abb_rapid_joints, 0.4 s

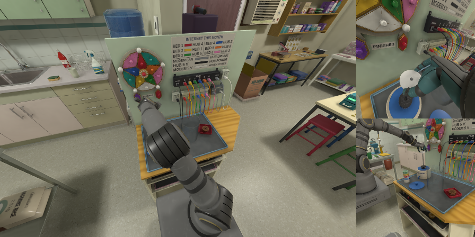R joints -48 32 -40 90 -22 30 106, 627 102 273, 46 27 -85, 50 -86 0, 35, tips 13 6 104, 13 71 106, 6 38 53. Torso joints 569. Base. Head -18 44. Camera 18 134 765, 68 -22 -69, -31 -95 0
MoveAbsJ [-48.4,31.7,-40.2,89.6,-21.8,30.4,105.7], vmax, fine, tool0;
g_MoveTo 35.2;
Set_thumb [12.8,6.4,104.2];
Set_index [13.0,70.8,105.6];
Set_middle [5.7,37.6,53.0];
Set_torso [569.2];
Set_base [0.0,0.0,0.0];
Set_head [-18.0,44.0];

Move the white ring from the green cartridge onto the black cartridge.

MoveAbsJ [-48.8,32.4,-40.5,90.4,-22.0,29.3,106.6], vmax, fine, tool0;
g_MoveTo 20.0;
Set_thumb [13.0,15.2,103.7];
Set_index [13.5,62.1,105.4];
Set_middle [5.7,37.7,53.0];
Set_base [0.0,0.1,0.0];
Set_head [-17.9,44.0];
